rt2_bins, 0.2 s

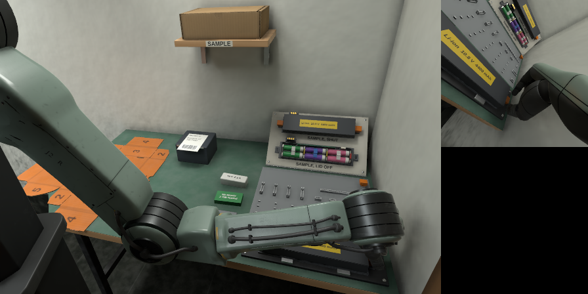R 33 -652 51, -10 -35 -93, 91 -41 5, 15, tips 19 32 149, 20 79 150, 8 54 87, -13 48 79. Base. Camera -344 -315 578, 86 -4 -51, -9 -99 -6

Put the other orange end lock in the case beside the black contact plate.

0 141 123 139 128 128 128 222 128 128 128 128 128 128 127 127 129 128 128 129 128 128 128
